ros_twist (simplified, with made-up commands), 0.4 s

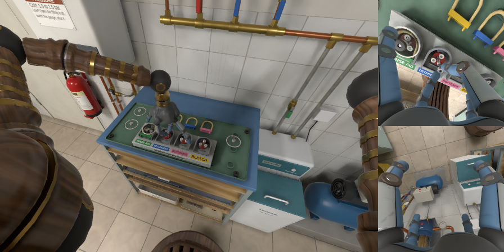R 516 -705 260, 0 0 -100, 84 54 0, 195, tips 0 -110 179, 109 0 179, 0 109 179, -109 0 179. L 557 288 100, -1 0 -100, 97 -25 -1, 11, tips 0 15 179, 129 0 170, 0 -16 179, -129 -1 170. Base. Camera 112 25 709, 63 21 -75, 32 -95 0

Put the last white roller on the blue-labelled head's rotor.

right_twist: {linear: {x: 0.000, y: -0.001, z: -0.001}, angular: {x: 0.00, y: 0.00, z: 0.00}}
right_gripper: {position: 0.195}
right_thumb: {thumb_x: 0.000, thumb_y: 0.000, thumb_z: 0.000}
right_index: {index_x: 0.000, index_y: 0.000, index_z: 0.000}
right_middle: {middle_x: 0.000, middle_y: 0.000, middle_z: 0.000}
right_ring: {ring_x: 0.000, ring_y: 0.000, ring_z: 0.000}
left_twist: {linear: {x: 0.000, y: 0.001, z: -0.022}, angular: {x: 0.00, y: -0.01, z: -0.01}}
left_gripper: {position: 0.000}
left_thumb: {thumb_x: 0.000, thumb_y: 0.000, thumb_z: 0.000}
left_index: {index_x: 0.000, index_y: 0.000, index_z: 0.000}
left_middle: {middle_x: 0.000, middle_y: 0.000, middle_z: 0.000}
left_ring: {ring_x: 0.000, ring_y: 0.000, ring_z: 0.000}
cmd_vel: {linear: {x: 0.000, y: 0.000}, angular: {z: 0.000}}
